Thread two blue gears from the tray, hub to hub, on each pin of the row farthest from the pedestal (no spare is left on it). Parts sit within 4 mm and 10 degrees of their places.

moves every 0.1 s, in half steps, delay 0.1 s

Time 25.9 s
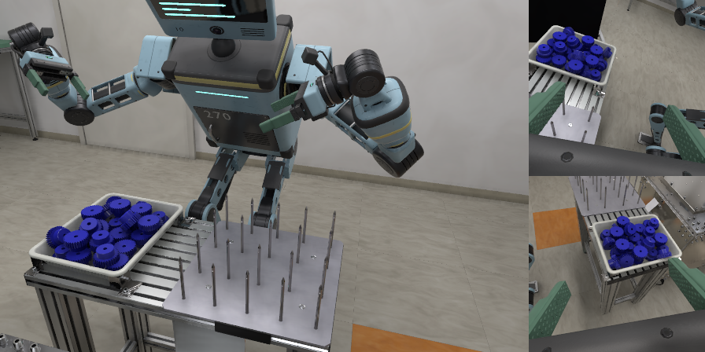C526 R372564498563557447456470415110e341595572 L503561449416550523521491597110e588589473

hold
B500502501
B498506505
B496512510
B494518515
B493523518
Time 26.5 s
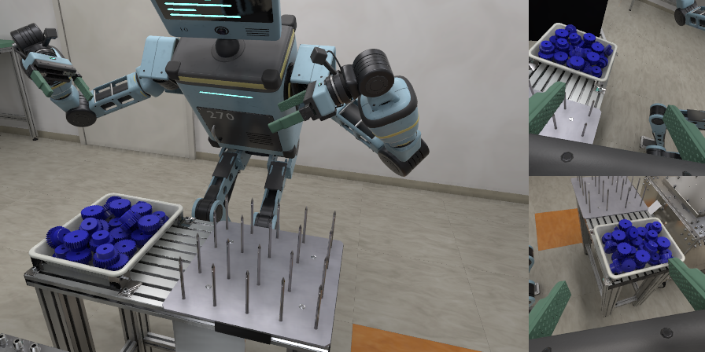C526 R377564495564557448458470414110e344595569 L509561450416550521519491598110e592589475

B492528522
B491531525
B490533527
B489535528
B489535528
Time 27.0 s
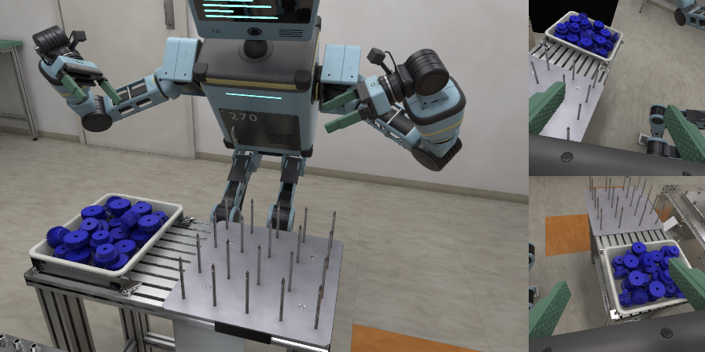C526 R402564485568557455466470411110e361595557 L538561452414550513510491599110e617589484

B489533527
B490531525
B491529523
B493525520
B494520516
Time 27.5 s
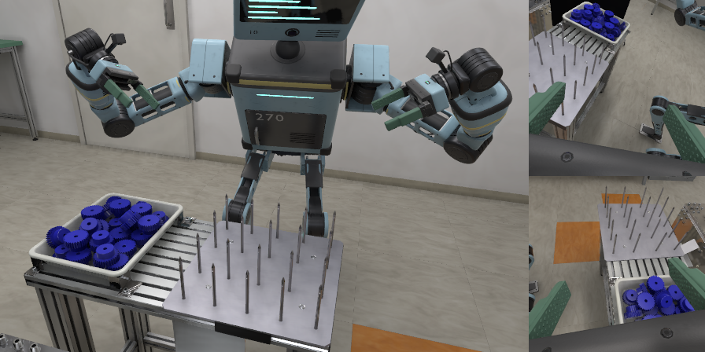C526 R430564478572557461475470408110e383595545 L569561458414550505500491600110e644589498

B496514511
B498508507
hold
hold
hold
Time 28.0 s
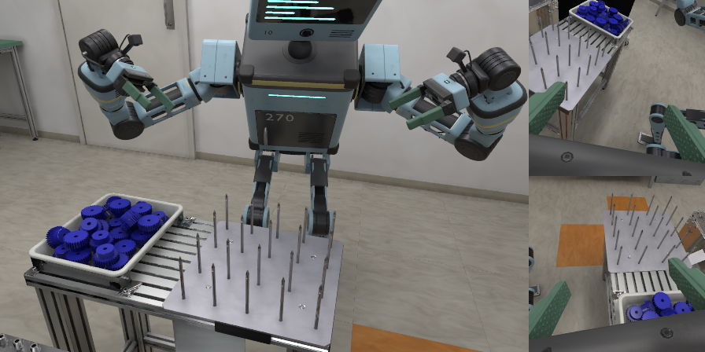C526 R439564476574557464478470407110e392595540 L578561460413550502497491600110e654589503

hold
hold
hold
R500500497
R499498492497502500500
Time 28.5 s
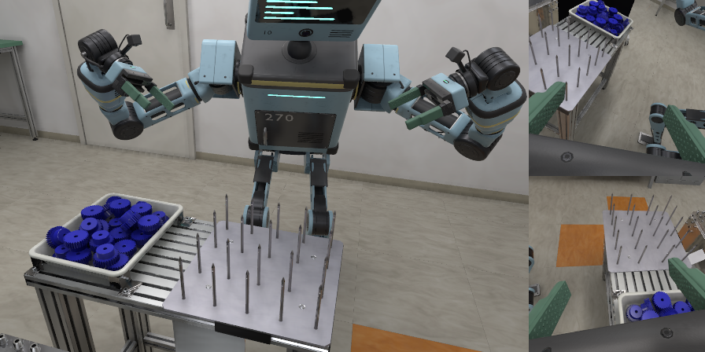C526 R439564476574557464477470407110e391595540 L578561460413550502497491600110e654589503

R498496485493504502500
R498494477490506502500
R497490470487508502500
R495488464485510502500e498492496
R493486457480512504500e497494497
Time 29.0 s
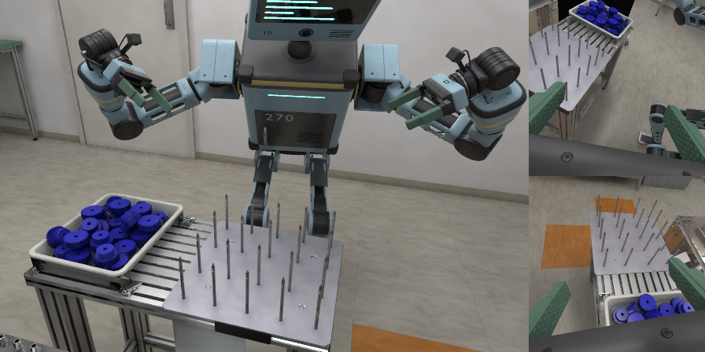C526 R438562470571555455473462412110e392595539 L578561460413550502497491600110e654589503

R491482450478514504500e500494494
R488478444473516506500e501494493
R485472442469516508500e501492490
R482468439467518511500e499494492
R479462436464520514500e499492492
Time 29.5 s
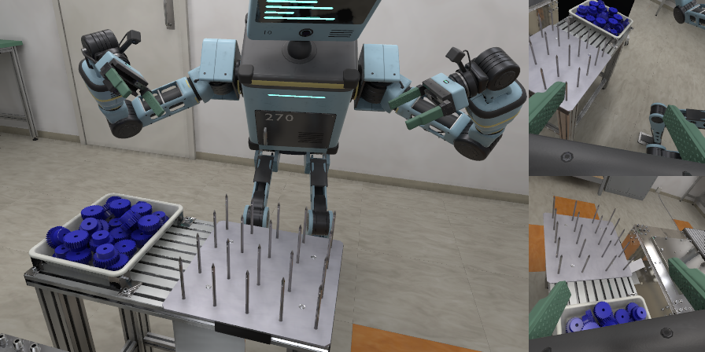C526 R435556455560545434465440428110e391593537 L578561460413550502497491600110e654589503

R476456436459520517500e501490490
R472448438456520520500e499490489
R470440440453520523500e499490489
R471432445449520528500e499488489
R471426451447522533500e499490492
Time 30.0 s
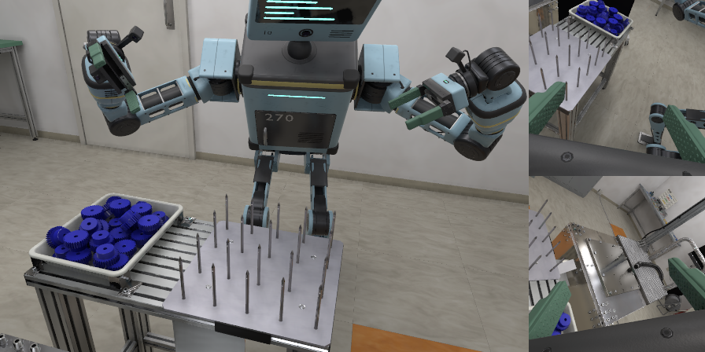C526 R427540437537519409471409469110e391589533 L578561460414550502497491600110e654589503

R473420458443522538500e501488490
R478414467442520542500e501488490
R484410478441522547500e499488489
R491410489438522552500e501486487
R501414498437522560500e501490490
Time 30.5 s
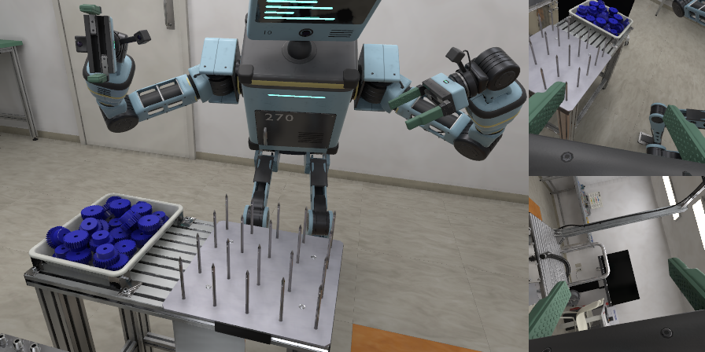C526 R422519429519482404506402519110e391585531 L578561460414550502497491600110e654589503

R510420506438524565500e501492493
R522430514440524569500e502492491
R533444520440526575500e502494491
R544460523440526578500e502496491
R554478523442526579500
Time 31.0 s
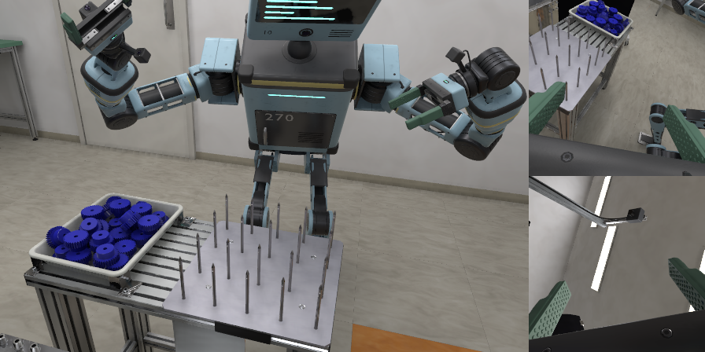C526 R427500432525444421567451556110e391583529 L578561460413550502497491600110e654589503

R564496524442526582500
R572514523441524583500
R577532525442520585500e502496494
R585552524444516586500
R588570524445510587500
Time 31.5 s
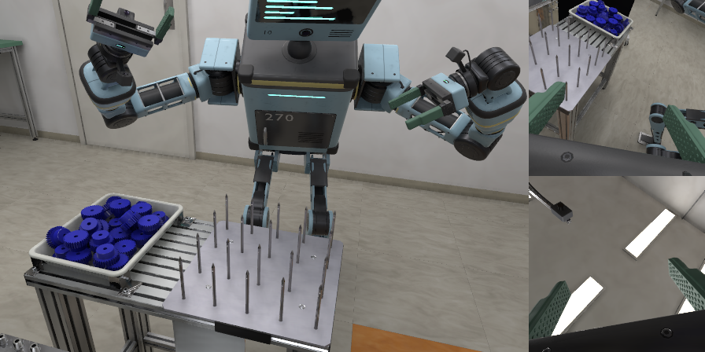C526 R446503439559439447581544539110e392581527 L578561460413550502497491600110e654589503

R584582523449504586500
R575590523455500582500e499484492
R565596522460496582500e501484490
R552600519467492580500
R535596515474492578500
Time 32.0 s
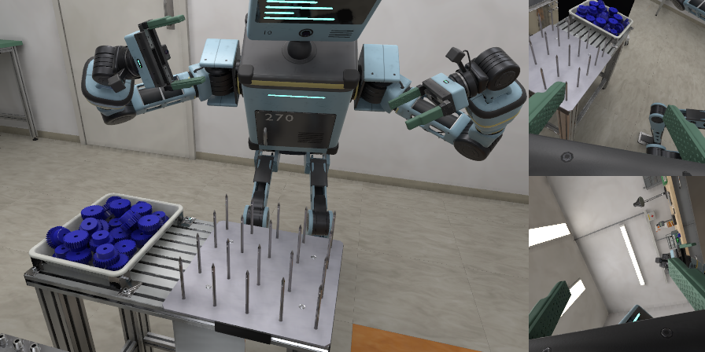C526 R469530445593488467513599501110e392577524 L578561460414550502497491600110e654589503

R519592511480494575500
R503586505485496572500
R487580499491498569500
R473570498493502566500
R460558494494508561500
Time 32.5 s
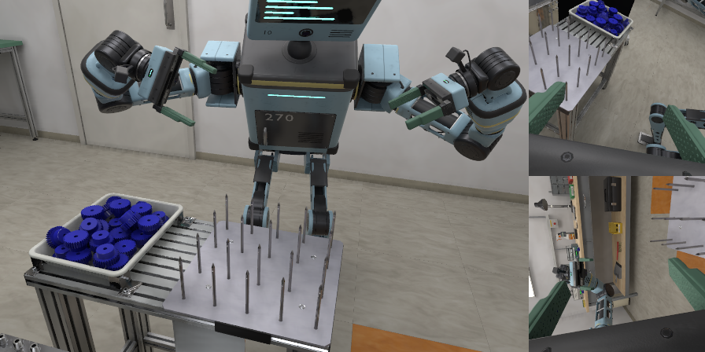C526 R469551446586540468455588487110e391569523 L578561460413550502497491600110e654589503

R450548491496512560500
R443538490497514556500
R437528490497514553500
R434518490498516548500
R433510492497518546500
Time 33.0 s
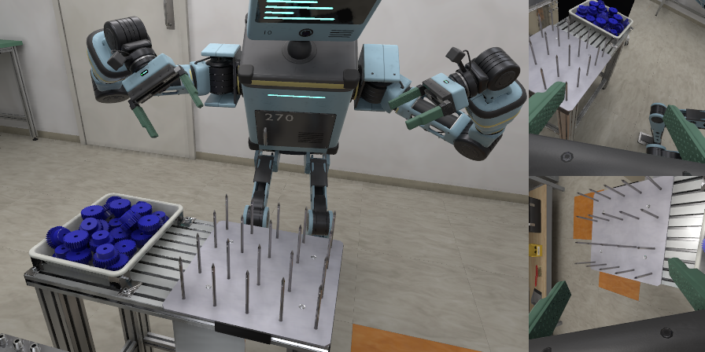C526 R454562444550575457415552493110e391561523 L578561460413550502497491600110e654589503

R434502493496518541500
R437496496497520537500
R440494498498520533500e500478503
R445490500496518529500e498476509
R449488501497516524500
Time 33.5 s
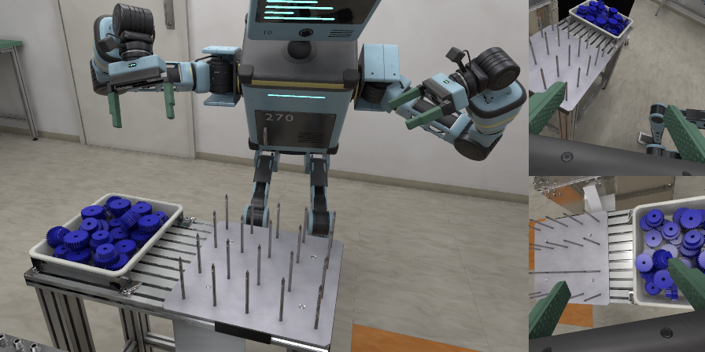C526 R437562442513585449402519508110e391556523 L578561460413550502497491600110e654589503

R458486503497514521500
R466488502497512519500
R472488502498510514500
R476490503499508510500
R485494502499506507500
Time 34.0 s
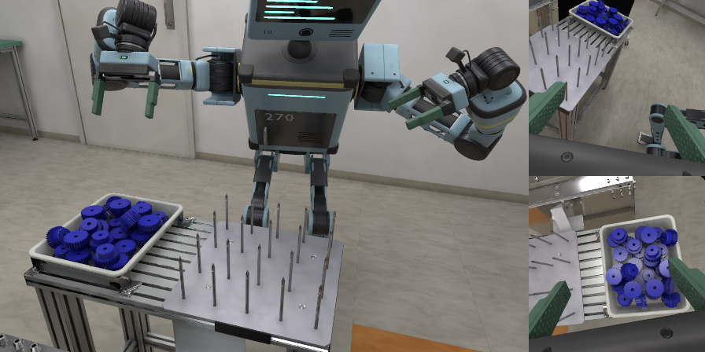C526 R427558443492584447402503520110e391553524 L578561460413550502497491600110e654589503

R490496502500504506500
R497498500500502503500
hold
hold
R499514492500498500460 L517500496
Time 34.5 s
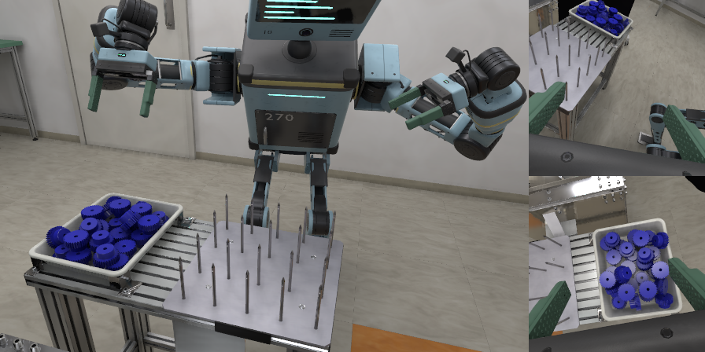C526 R425558443488584447403500522110e391552524 L578561460413550502497491600110e654589503

R499530480500498500460 L538500490
R496550468500496500460 L563500483
R497564458500496500460 L582500479
R497574452500494500465e504520490 L589500477
R497578449500494500500 L583500477
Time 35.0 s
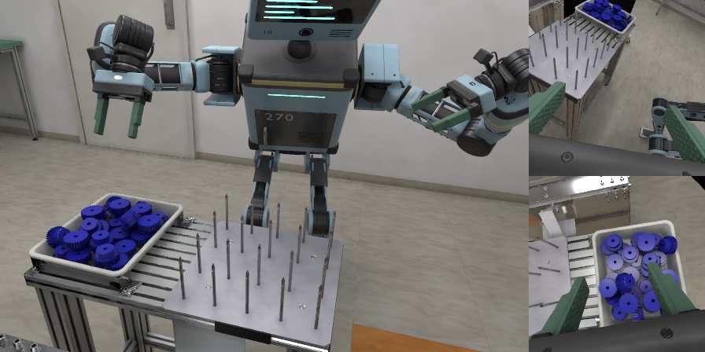C526 R424570435489584447402500519059e392556523 L593561456413550502497491600110e657588507

R495580448500494500500 L564500481
R496580446498494499500 L542500489e511484509
R495582448498494499500 L520500496
R497580449500494500500
R497574452500494500500
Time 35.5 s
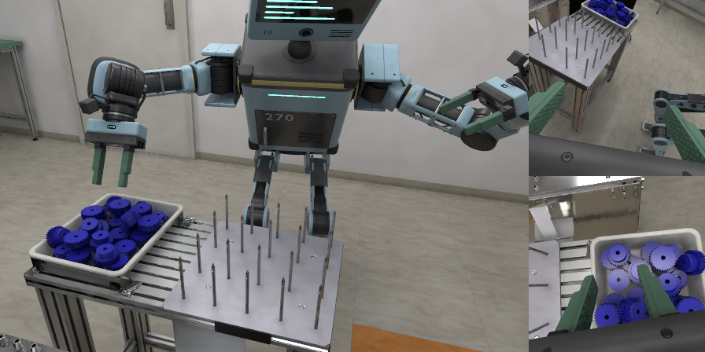C526 R423594419493584447401500513045e395565516 L606561453413550502498491600110e660584509

R496566456500494500500
R496548468 L500500500
R500530479497498500500
R501514490
hold
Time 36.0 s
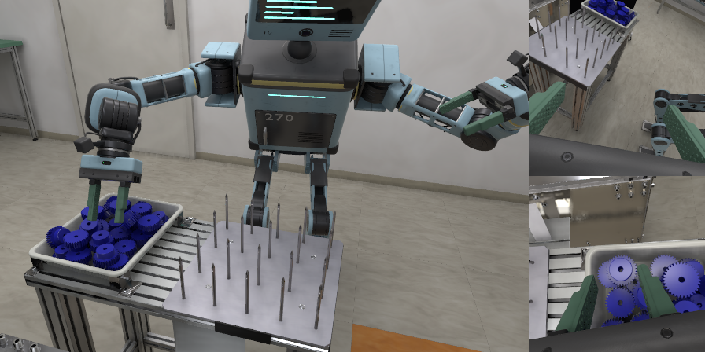C526 R422605411495584446400500510045e398569512 L606561453413550502498491600110e660584509

R500498500500500500500
hold
R498502499
R498520496
R498538490
R496554486e507514492
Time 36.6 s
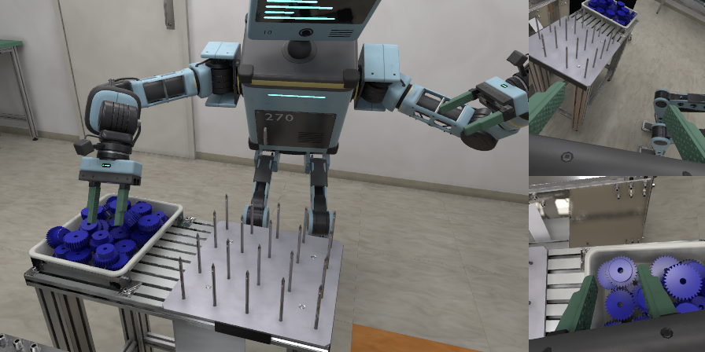C526 R422607411495584446400500510045e398570512 L606561453413550502498491600110e660584509

R498560485
R498550487
R499534492
R498518496
R500506497
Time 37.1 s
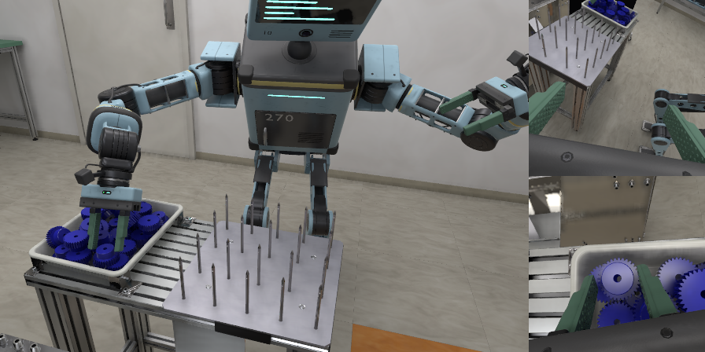C526 R422620407495584446400500510045e400575510 L606561453413550502498491600110e660584509

hold
hold
R500500500500500500460
R500500500500500500460
R500500500500500500460
R500500500500500500466
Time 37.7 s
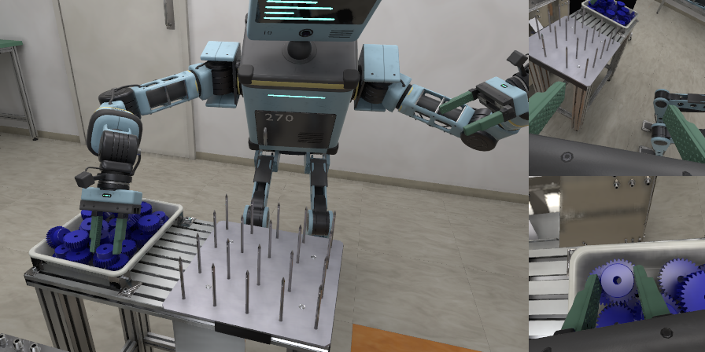C526 R422621407495584446400500510034e401575510 L606561453413550502498491600110e660584509

hold
hold
R500484500
R502466501
R513444509
R530432521500498500500
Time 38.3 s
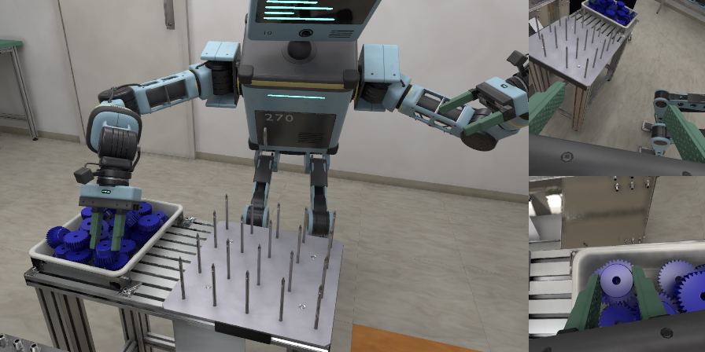C526 R422618407495584446400500510034e400574510 L606561453413550502498491600110e660584509

R549432535500496500500
R564440545500496500500
R573450550502496501500e495474503
R577458551503494500500
R582470555501494498500
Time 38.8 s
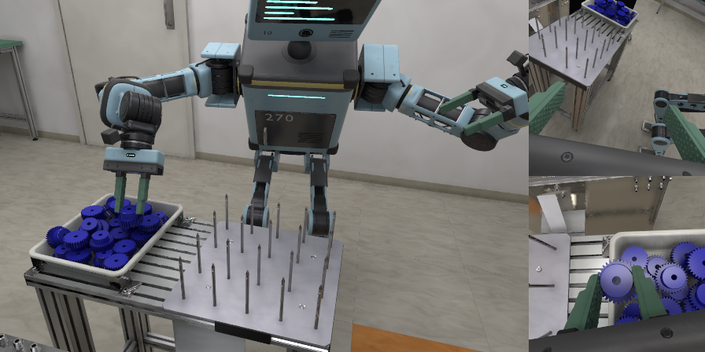C526 R436601417496584446400500507034e398568512 L606561453413550502498491600110e660584509

R585480558501496498500
R586492559500496500500
R586498559500494500500
R586502559500494500500
R586502559501496498500e524496473
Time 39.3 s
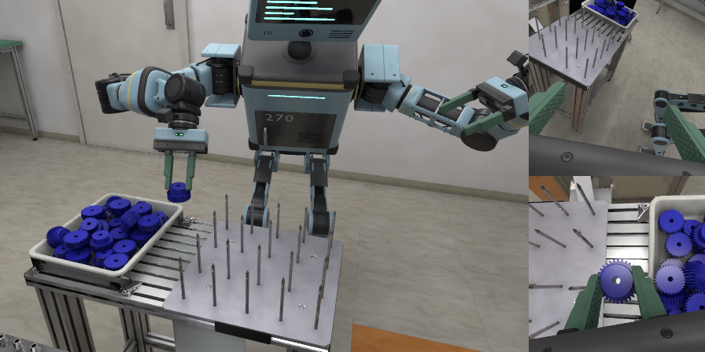C526 R458596433499584446400500502034e400566510 L606561453413550502498491600110e660584509

R582504555501496498500e526494470
R573502550500496500500
R555502537502496501500
R536500523
R518500513
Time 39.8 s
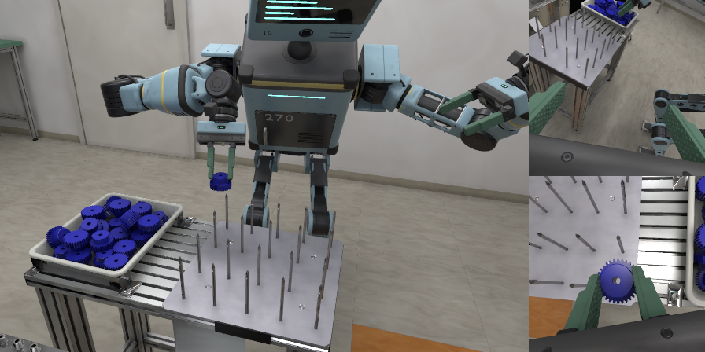C526 R479597447501584446400500498034e407566502 L606561453413550502498491600110e660584509

hold
R500500500
hold
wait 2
R500510500
R500520500
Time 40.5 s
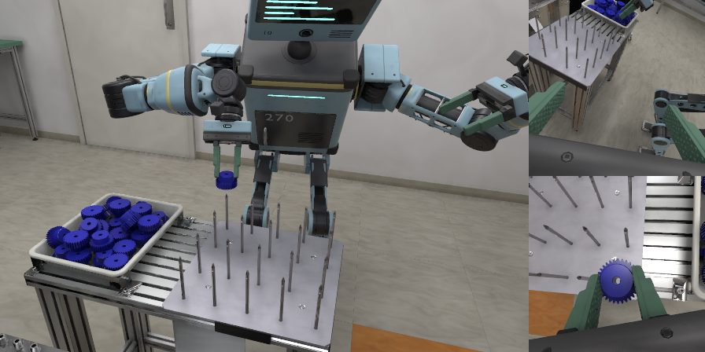C526 R481597449501584446400500498034e408566500 L606561453413550502498491600110e660584509

R500524500500498497500
R500524500
R498524499
R500524500
R500532500
